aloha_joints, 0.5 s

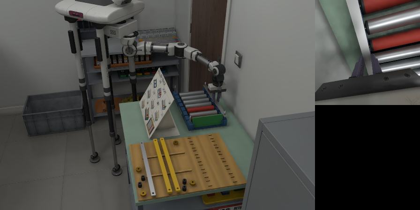R joints -33 90 94 57 -92 -87 21, 903 55 85, 0 -1 -100, -71 -71 1, 21. Torso joints 673. Base. Camera 1569 -1588 1169, -48 69 -54, 83 56 -2
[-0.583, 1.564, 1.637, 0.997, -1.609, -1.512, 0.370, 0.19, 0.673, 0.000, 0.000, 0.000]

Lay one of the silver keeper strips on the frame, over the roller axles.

[-0.578, 1.534, 1.646, 0.985, -1.589, -1.490, 0.375, 0.12, 0.673, 0.000, 0.000, 0.000]
